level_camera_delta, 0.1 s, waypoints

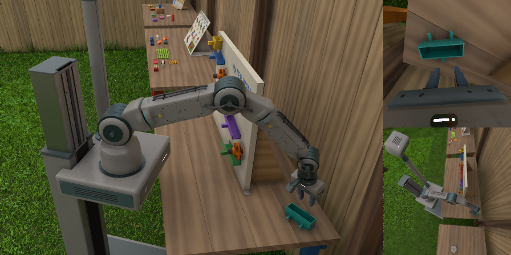R 446 891 967, 21 96 17, -63 0 77, 36. Base. Camera 967, 1 52 86, 100 -2 0

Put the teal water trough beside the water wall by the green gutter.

R500500500500500500508 B500500500
